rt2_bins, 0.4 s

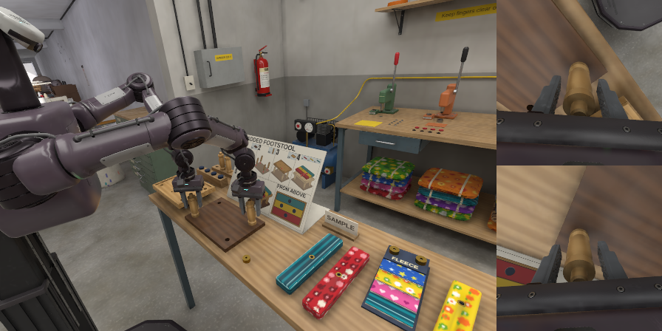R 576 -83 69, 0 0 -100, -70 71 0, 47. L 407 98 69, 0 1 -100, -86 51 0, 47. Base. Camera 271 -764 589, 38 83 -41, 88 -46 -10

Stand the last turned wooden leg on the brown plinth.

0 128 128 139 128 128 128 145 128 128 141 128 128 128 145 128 128 128
